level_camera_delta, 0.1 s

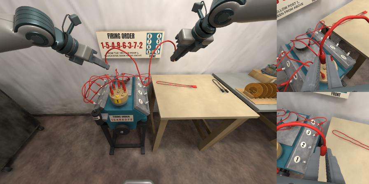R 195 188 505, -17 77 62, 98 7 18, 14. L -170 211 457, 38 69 61, 85 0 -53, 14. Base. Head 0 40. Camera 571, 0 65 76, 100 0 0

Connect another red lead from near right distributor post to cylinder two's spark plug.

R488552547490524509486 L531577503501519499486 B500500500 E500500
